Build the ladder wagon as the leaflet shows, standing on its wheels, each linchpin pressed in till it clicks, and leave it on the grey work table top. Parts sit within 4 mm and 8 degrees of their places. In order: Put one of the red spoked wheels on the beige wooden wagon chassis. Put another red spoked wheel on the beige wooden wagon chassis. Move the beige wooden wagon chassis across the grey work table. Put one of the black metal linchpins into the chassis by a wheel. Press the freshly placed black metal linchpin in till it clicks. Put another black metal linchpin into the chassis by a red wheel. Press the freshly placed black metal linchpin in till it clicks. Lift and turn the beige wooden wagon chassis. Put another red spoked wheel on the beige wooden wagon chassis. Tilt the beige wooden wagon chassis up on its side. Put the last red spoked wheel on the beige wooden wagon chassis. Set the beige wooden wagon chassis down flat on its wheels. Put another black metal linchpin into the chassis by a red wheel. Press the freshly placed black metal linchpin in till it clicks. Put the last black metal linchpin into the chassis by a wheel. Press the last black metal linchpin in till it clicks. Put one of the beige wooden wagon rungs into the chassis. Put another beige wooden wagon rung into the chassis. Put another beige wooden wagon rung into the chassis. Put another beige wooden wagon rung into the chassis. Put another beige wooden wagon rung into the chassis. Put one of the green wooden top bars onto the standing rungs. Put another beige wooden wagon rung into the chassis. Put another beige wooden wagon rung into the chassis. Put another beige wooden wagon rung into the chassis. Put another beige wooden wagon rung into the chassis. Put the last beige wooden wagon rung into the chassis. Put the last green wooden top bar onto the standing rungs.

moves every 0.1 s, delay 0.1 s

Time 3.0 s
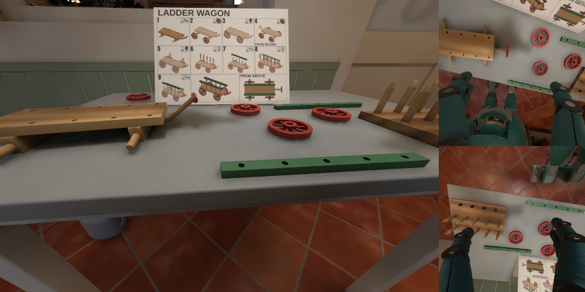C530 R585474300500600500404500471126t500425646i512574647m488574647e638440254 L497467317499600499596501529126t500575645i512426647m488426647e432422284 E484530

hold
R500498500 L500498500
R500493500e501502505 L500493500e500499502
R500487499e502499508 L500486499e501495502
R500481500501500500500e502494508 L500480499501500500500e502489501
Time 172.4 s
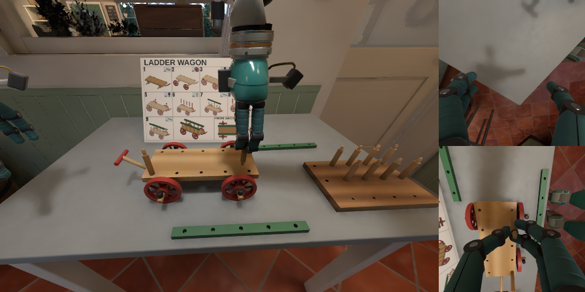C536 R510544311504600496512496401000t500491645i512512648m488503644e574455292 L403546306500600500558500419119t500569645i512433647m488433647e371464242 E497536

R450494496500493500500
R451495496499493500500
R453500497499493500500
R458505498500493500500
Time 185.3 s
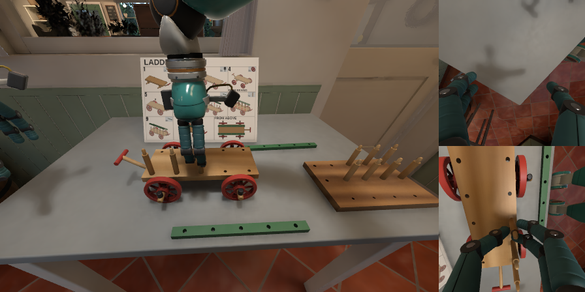C536 R490552310504600491506491401008t500487645i512517647m488507644e554465294 L403546306500600500558500419119t500569645i512433647m488433647e371464242 E497536

R500498500t500498500i500499500m500506502
R500489500
R500478500i500499500
R503469500501501500500
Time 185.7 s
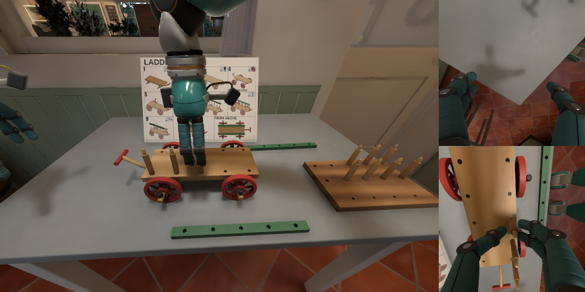C536 R490550310504600491506491401017t500482645i512518647m488516646e554463294 L403546306500600500558500419119t500569645i512433647m488433647e371464242 E497536

R509468500501504500500
R526479501501506500500
R543493503501507500500
R551501504501508500500
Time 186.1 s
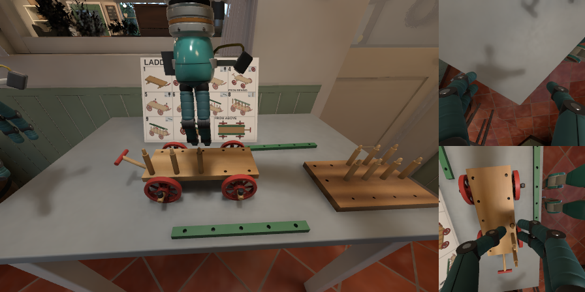C536 R495538310503600493501493400018t500482645i512517647m488516647e562455294 L403546306500600500558500419119t500569645i512433647m488433647e371464242 E497536

R551504503501507500500
R551505502501507500500
R551505503501507500500e542494488
R551505503501507500500
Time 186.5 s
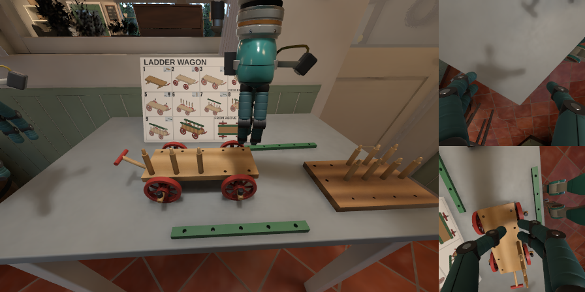C536 R518539312502600495490495401018t500482645i512517647m488516647e582452291 L403546306500600500558500419119t500569645i512433647m488433647e371464242 E497536

R551505503501507500500
R551505503501508500500
R551505503501508500500
R552505503501507499500
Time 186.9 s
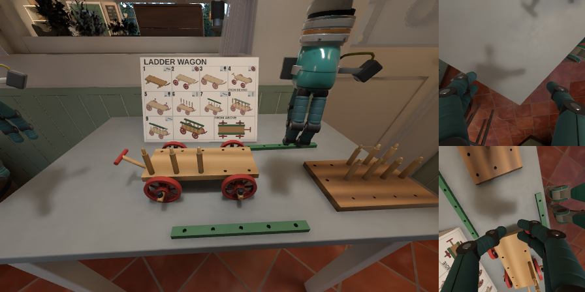C536 R543541314501600496477497403018t500482645i512517647m488516647e604451281 L403545306500600500558500419119t500569645i512433647m488433647e371464242 E497536

R552504503501507499500e530497477
R551505502501507500500e528497476
R551505503502507500500
R549510502501507500500
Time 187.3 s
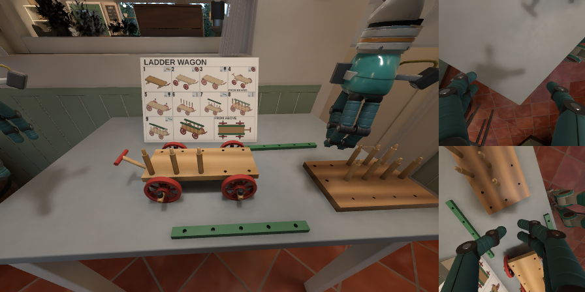C536 R566544315500600498466498406018t500482645i512517647m488516647e617451270 L403546306500600500558500419119t500569645i512433647m488433647e371464242 E497536

R542513503501507500500
R528518502501507500500
R513520501501505500500
R503513500
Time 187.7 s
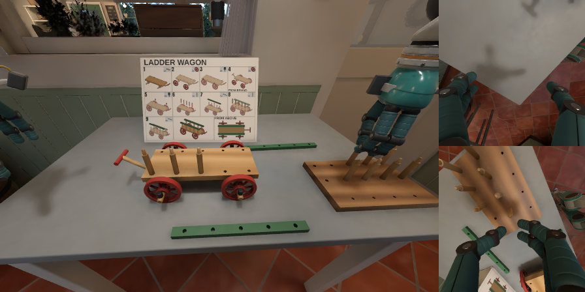C536 R581549316500600499458499409018t500482645i512517647m488516647e622453266 L403546306500600500558500419119t500569645i512433647m488433647e371464242 E497536

R500504500
R500500500
hold
R500502500
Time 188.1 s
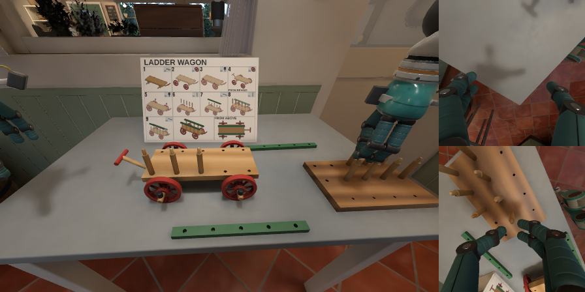C536 R582552316500600500456500410018t500482645i512517647m488516647e622455266 L403546306500600500558500419119t500569645i512433647m488433647e371464242 E497536

R500508500
R500515501501500499500
R500518501
R500518500
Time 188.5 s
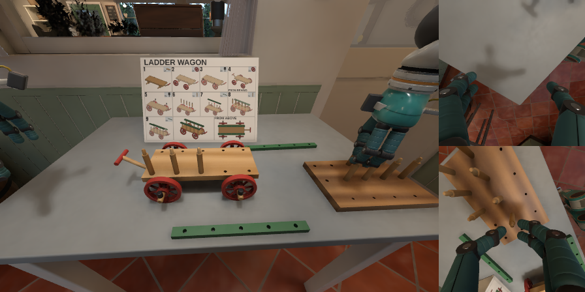C536 R582557317501600501456501410018t500482645i512517647m488516647e622457267 L403546306500600500558500419119t500569645i512433647m488433647e371464242 E497536

R500517500
R500515500t500504500i500495500m500496500e496505505
R500509500t500505500m500495500
R500503500i500494500m500495500
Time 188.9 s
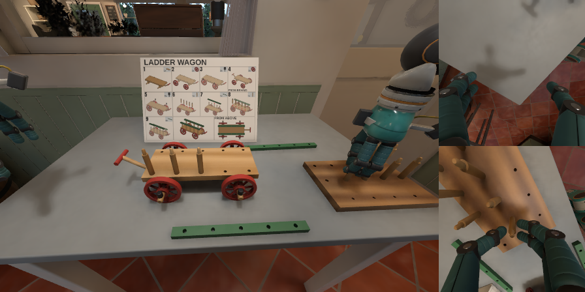C536 R582564317501600501456501410012t500485645i512514647m488514647e620460270 L403546306500600500558500419119t500569645i512433647m488433647e371464242 E497536

R500501500t500505500i500494500m500495500
Rt500505500i500494500m500495500
Rt500499500i500499500m500495500
Rt500499500m500494500
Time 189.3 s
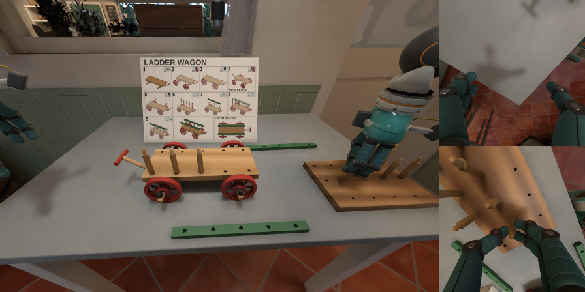C536 R582564317501600501456501410005t500488646i512511648m488509647e620460270 L403546306500600500558500419119t500569645i512433647m488433647e371464242 E497536

Rt500505498i500495498m500498499
Rt500509497i500492497m500497498
Rt500512495i500490496m500496497
Rt500510496i500489496
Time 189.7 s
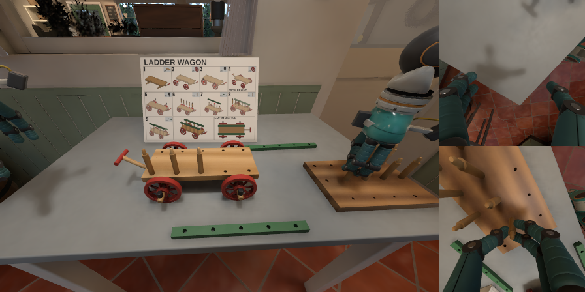C536 R582564317501600501456501410001t500489645i512511647m488504645e620460270 L403546306500600500558500419119t500569645i512433647m488433647e371464242 E497536

R500498500
R500488500500499500500
R496477500500497500500i500488495
R482473499499493500500
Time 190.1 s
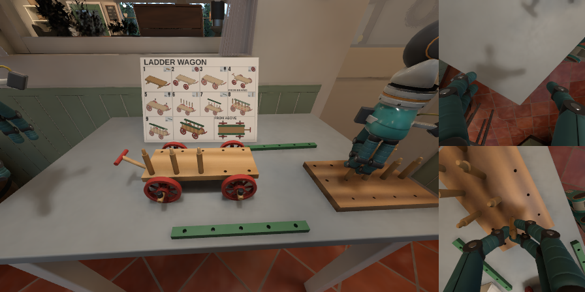C536 R582561317501600501457501410000t500491645i512512648m488502644e620459269 L403546306500600500558500419119t500569645i512433647m488433647e371464242 E497536

R467475497498489499500
R455481498498487499500
R449487498498487499500e475495522
R448490496498487500500e471495523
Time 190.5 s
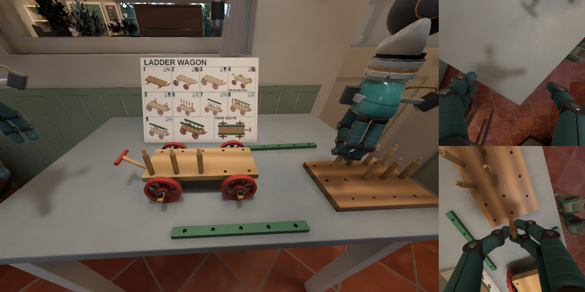C536 R566551316502600499473499404000t500491645i512512648m488502644e616455272 L403546306500600500558500419119t500569645i512433647m488433647e371464242 E497536

R447490496499487500500
R447490496499487500500
R448491496498488500500
R448491497498488499500
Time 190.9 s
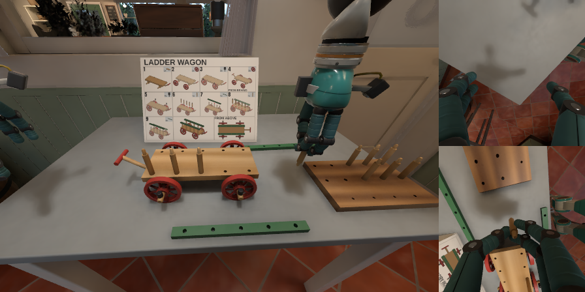C536 R543547313503600497492497400000t500491645i512512648m488502644e603454282 L403546306500600500558500419119t500569645i512433647m488433647e371464242 E497536

R447490497499487500500
R447490497499487500500e458498515
R448490497499487500500e455498513
R450494496499487500500
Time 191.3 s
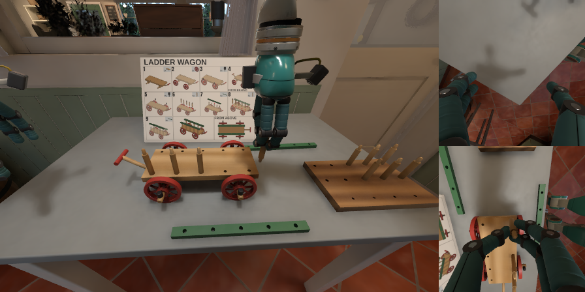C536 R520542312505600496512495401000t500491645i512512648m488502644e585454290 L403546306500600500558500419119t500569645i512433647m488433647e371464242 E497536

R455500496499487500500
R470510498499489500500
R486517499499492500500
R496513500500496500500t500507497i500487494
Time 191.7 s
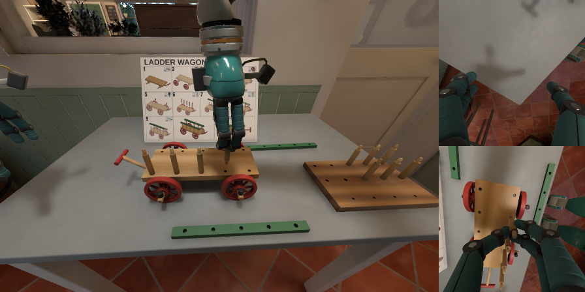C536 R504544310506600495530493405000t500491645i512512648m488502644e568456294 L403546306500600500558500419119t500569645i512433647m488433647e371464242 E497536

hold
R500501500
hold
hold
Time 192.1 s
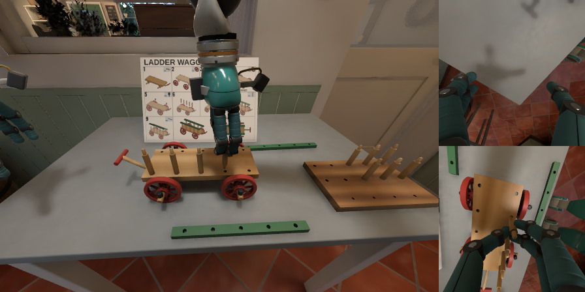C536 R503547310506600495532493405000t500491645i512511647m488502644e566459294 L403546306500600500558500419119t500569645i512433647m488433647e371464242 E497536

hold
R500501500
R501503499499499500500
R501504499
R501505500
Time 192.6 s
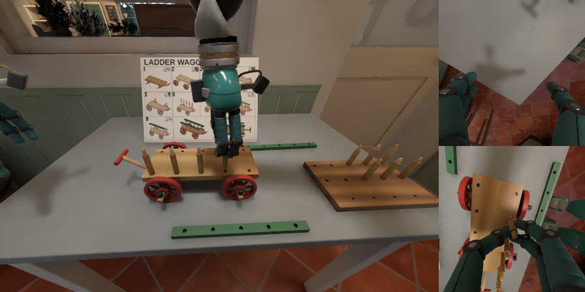C536 R503547310506600494532492406000t500491645i512511647m488502644e566459294 L403546306500600500558500419119t500569645i512433647m488433647e371464242 E497536

R501505500
R500505500
R500505500
R500505500
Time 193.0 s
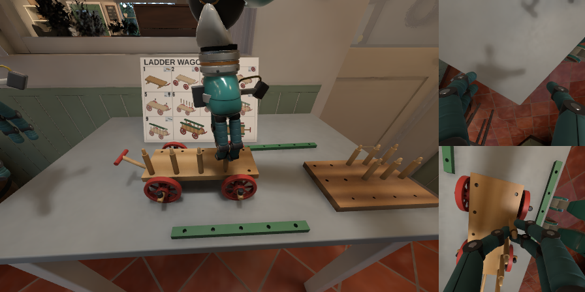C536 R503550310506600494533492406000t500491645i512511647m488502644e566461294 L403546306500600500558500419119t500569645i512433647m488433647e371464242 E497536

R500505500
R500506500
hold
R501502500
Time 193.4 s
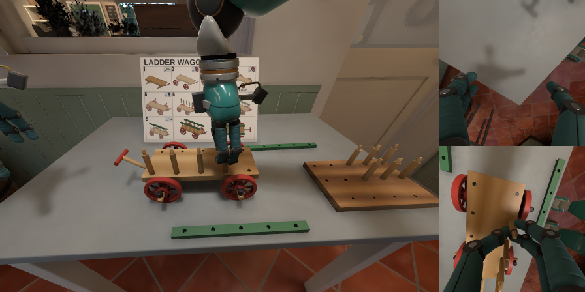C536 R503552310506600494532492406000t500491645i512511647m488502644e566462294 L403546306500600500558500419119t500569645i512433647m488433647e371464242 E497536

R501501500
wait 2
Rt500503499i500493498
R500500500t500499500i500499500m500499500
Rt500499500i500501500m500502500
Rt500497500i500503500m500504500
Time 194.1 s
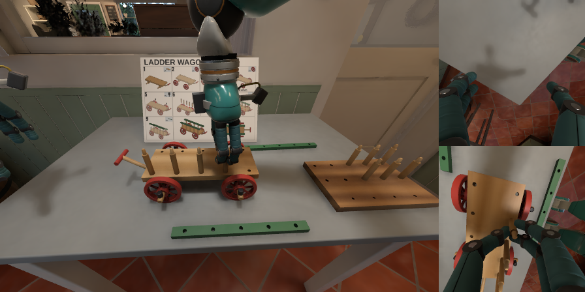C536 R503552310506600494533492406000t500490645i512512648m488502644e566462294 L403546306500600500558500419119t500569645i512433647m488433647e371464242 E497536

Rt500497499i500504499m500505500
Rt500493500i500506499m500510501
Rt500495500i500503499m500510502
Rm500508502
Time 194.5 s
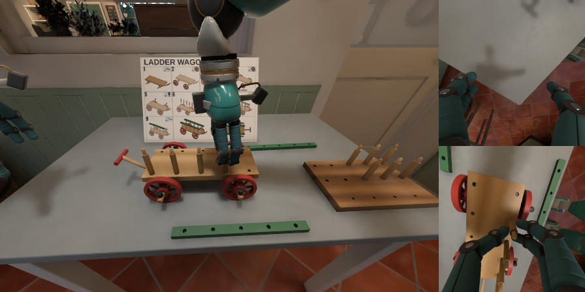C536 R503552310506600494532492406009t500486645i512516647m488507644e566462294 L403546306500600500558500419119t500569645i512433647m488433647e371464242 E497536

R500498500m500505502
R500488500m500503501
R501477500
R503470501500504500500
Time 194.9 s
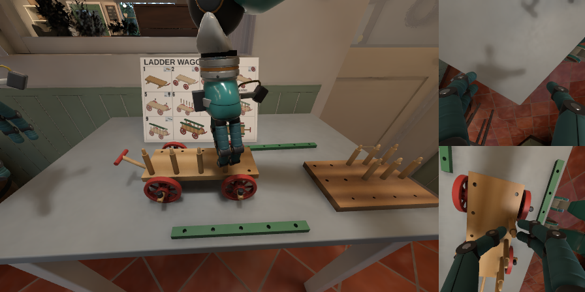C536 R503550310506600494533492406017t500483645i512517647m488516646e566461294 L403546306500600500558500419119t500569645i512433647m488433647e371464242 E497536

R508469502500507500500t500499501m500501500
R525479506501511500500
R541493509501515500500
R550501511501516501500
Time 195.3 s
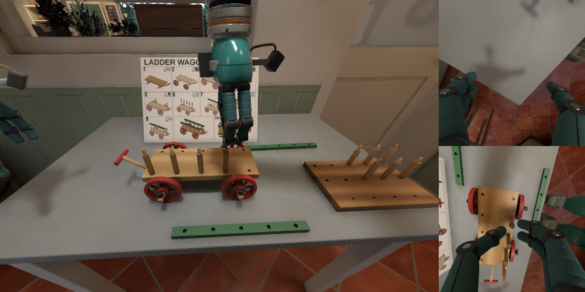C536 R509538311505600495523494403018t500482646i512517647m488517647e573453293 L403546306500600500558500419119t500569645i512433647m488433647e371464242 E497536

R551504511501515501500e540495488
R551505511501514500500
R551505511501514500500
R551505511501515500500
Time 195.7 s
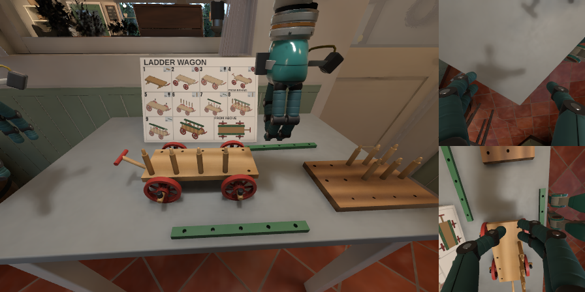C536 R531539317503600496499496400018t500482646i512517647m488517647e591451287 L403546306500600500558500419119t500569645i512433647m488433647e371464242 E497536

R551505512501515500500
R551505512501515500500
R551505511501515500500
R551504511501515500500
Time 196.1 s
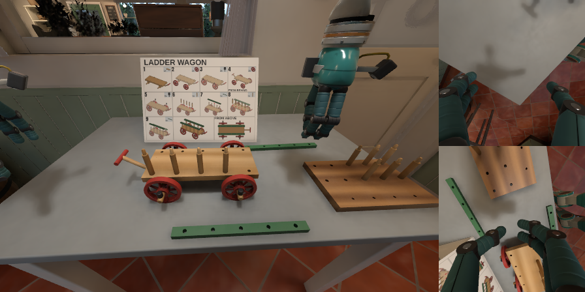C536 R553541322502600496477497403018t500482646i512517647m488517647e606452280 L403546306500600500558500419119t500569645i512433647m488433647e371464242 E497536

R552505511501514500500e520499484
R551505512502514500500
R550505511502515500500
R547509510501515500500
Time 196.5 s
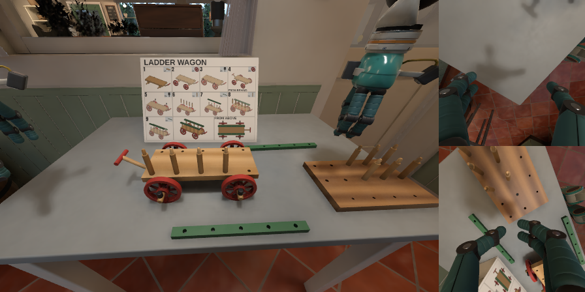C536 R576543327500600498456499410018t500482646i512517647m488517647e615453273 L403546306500600500558500419119t500569645i512433647m488433647e371464242 E497536

R541513509501514500500
R527518506501512500500
R512520503501509500500
R503513501
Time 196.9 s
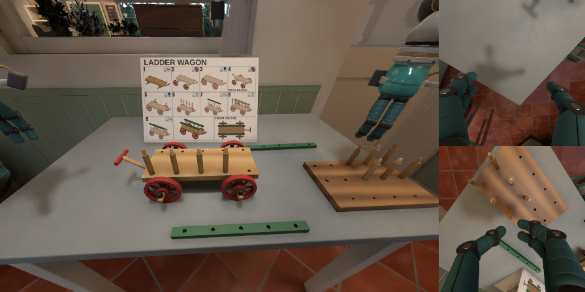C536 R593549331499600499438499422018t500482646i512517647m488517647e620457269 L403546306500600500558500419119t500569645i512433647m488433647e371464242 E497536

R500504500500501499500
hold
hold
R500508500
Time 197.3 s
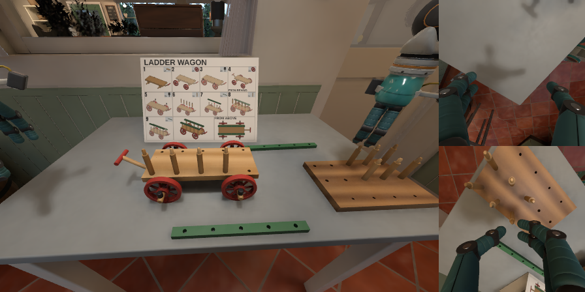C536 R594553331500600500434500424018t500482646i512517647m488517647e619458270 L403546306500600500558500419119t500569645i512433647m488433647e371464242 E497536

R499516500501501500500
R499519499
R499518500
R500517500
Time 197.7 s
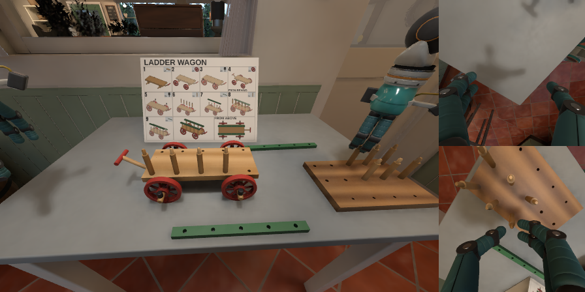C536 R593558331500600500434500425018t500482646i512517647m488517647e619461271 L403546306500600500558500419119t500569645i512433647m488433647e371464242 E497536

R500515500t500505500i500496500m500496500
R500509500t500506500i500495500m500495500
R500504500t500506500i500495500m500495500
Rt500506500i500495500m500495500
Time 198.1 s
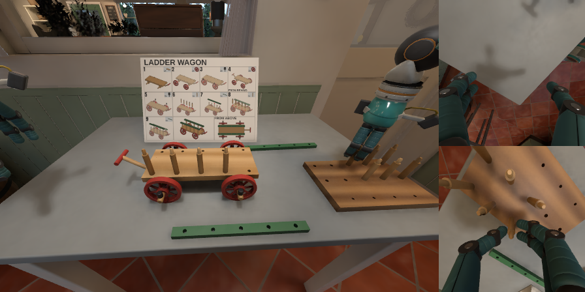C536 R593564331500600500434500425012t500485646i512515647m488514647e618465272 L403546306500600500558500419119t500569645i512433647m488433647e371464242 E497536

Rt500506500i500495500m500495500
Rt500501500i500499500m500495500
Rt500500499i500500499m500495500
Rt500504498i500496498m500499499
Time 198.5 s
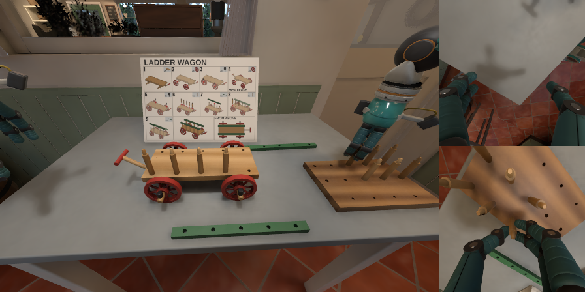C536 R593565331500600501434500425004t500489647i512513647m488509647e617465273 L403546306500600500558500419119t500569645i512433647m488433647e371464242 E497536

Rt500509497i500494498m500498498
Rt500512495i500491497m500496497
Ri500489497m500495498
R500498500t500509496i500488496
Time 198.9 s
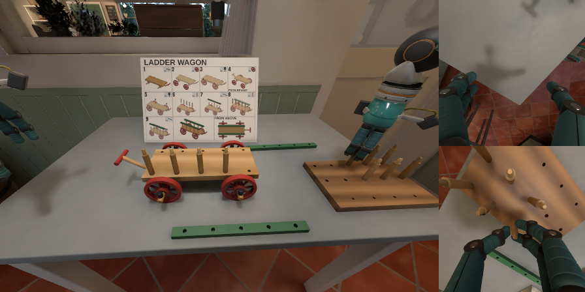C536 R593565331500600500434500425000t500492645i512513647m488504644e617465273 L403546306500600500558500419119t500569645i512433647m488433647e371464242 E497536

R500489500500499500500
R498479500500497500500
R488475497499492500500
R477476494499487499500e497483501
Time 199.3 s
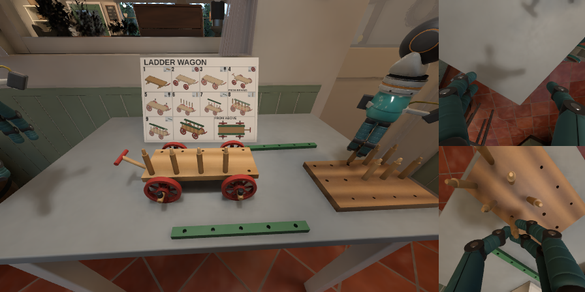C536 R593560331500600501435500424000t500492645i512513647m488503644e618462271 L403546306500600500558500419119t500569645i512433647m488433647e371464242 E497536

R465481491499484499500e492485506
R456488489498484499500
R452491488498484500500
R452491488498484500500
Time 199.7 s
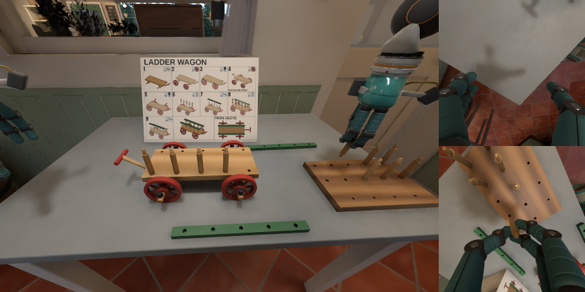C536 R576551327502600499457500410000t500492645i512513647m488503644e614456275 L403546306500600500558500419119t500569645i512433647m488433647e371464242 E497536

R453490488499484500500
R452491488499484500500
R452491488498484500500
R452491488498484500500e472494516
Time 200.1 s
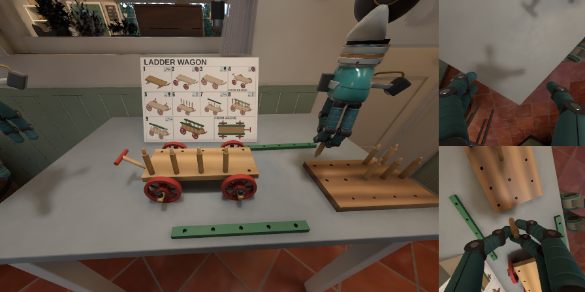C536 R558547322502600498477498403000t500492645i512513647m488503644e608455279 L403546306500600500558500419119t500569645i512433647m488433647e371464242 E497536

R453491488498485499500
R453491488499485499500
R452492488499484500500t500508497i500487495
R454492488498484500500
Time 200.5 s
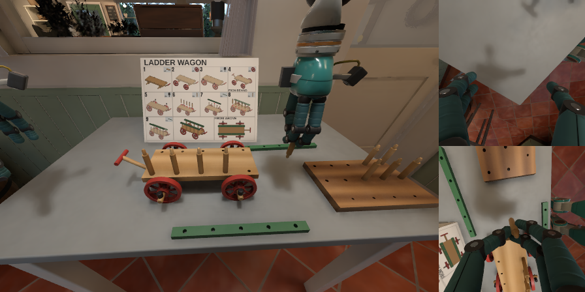C536 R537543316504600496501496400000t500492645i512513647m488503644e595453286 L403546306500600500558500419119t500569645i512433647m488433647e371464242 E497536

R459497490498485500500
R467505492499485500500
R480513495499488500500
R492516498499492500500
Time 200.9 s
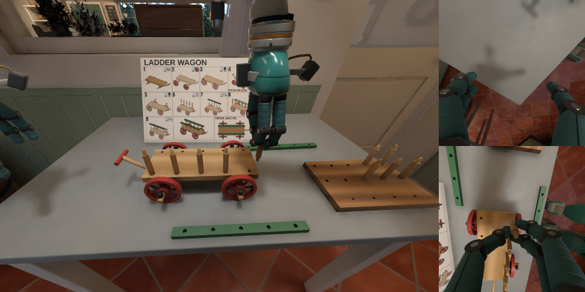C536 R519542311506600495525494403000t500492645i512513647m488503644e581454291 L403546306500600500558500419119t500569645i512433647m488433647e371464242 E497536

R498511499500496501500
hold
R500500500500500500500
hold
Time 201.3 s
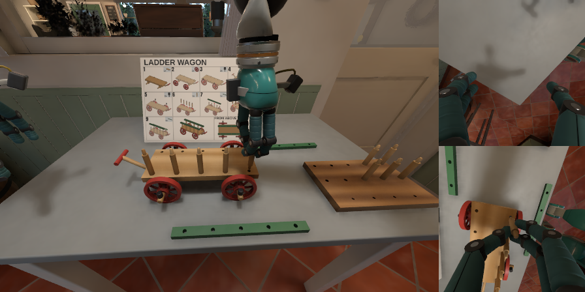C536 R517547311506600495532493406000t500492645i512513647m488503644e579457292 L403546306500600500558500419119t500569645i512433647m488433647e371464242 E497536

hold
R501501500
R500502501499500500500
R500504502498500500500
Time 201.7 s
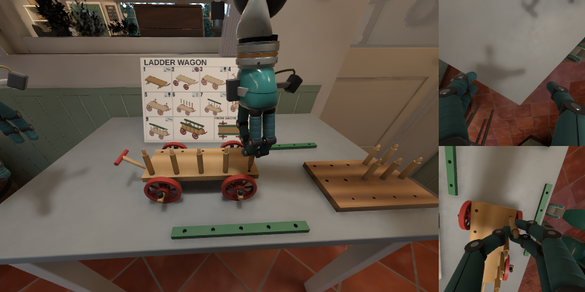C536 R517547311506600495532493406000t500492645i512513647m488503644e579458292 L403546306500600500558500419119t500569645i512433647m488433647e371464242 E497536

R500505502498500500500
R500505501498500500500
R500504501
R500505500
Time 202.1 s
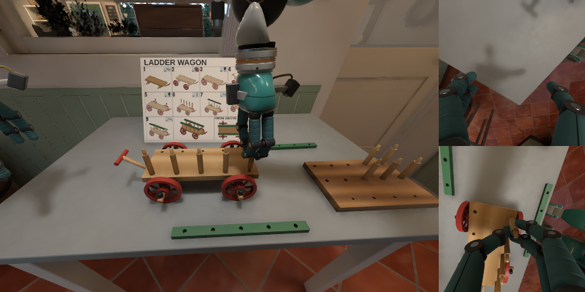C536 R517549311506599492532490406000t500492645i512513647m488503644e578460292 L403546306500600500558500419119t500569645i512433647m488433647e371464242 E497536

R500505500
R500505500
R500505500
R500505500
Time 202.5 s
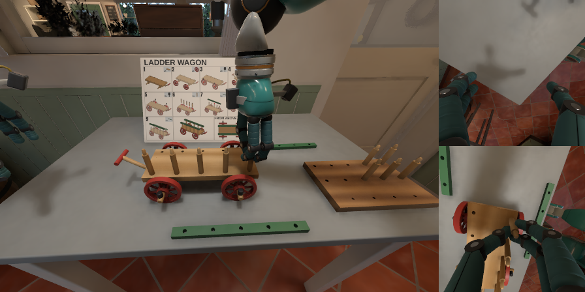C536 R517551311506599491532490406000t500492645i512513647m488503644e577461293 L403546306500600500558500419119t500569645i512433647m488433647e371464242 E497536

hold
hold
Rt500505498i500489496
R500500500t500502499i500496499m500499500
Rt500499500i500501500m500501500
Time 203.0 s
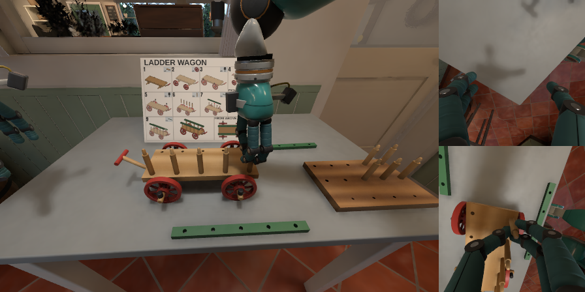C536 R517552311506599491532490406000t500492645i512513647m488503644e577462293 L403546306500600500558500419119t500569645i512433647m488433647e371464242 E497536

Rt500498500i500502500m500503500
Rt500497500i500503500m500504500
Rt500496500i500504500m500505501
Rt500492500i500506499m500510501
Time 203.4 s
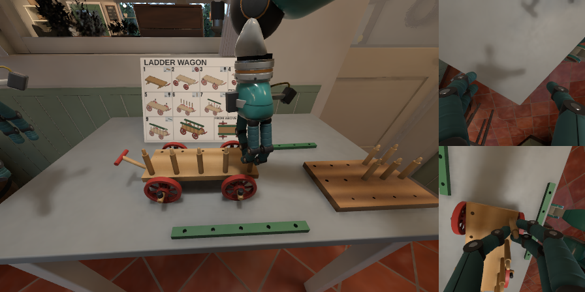C536 R517552311506599491532490406003t500490646i512516648m488505644e577462293 L403546306500600500558500419119t500569645i512433647m488433647e371464242 E497536

Ri500502499m500509502
Ri500499499m500508501
R500498500
R500489500
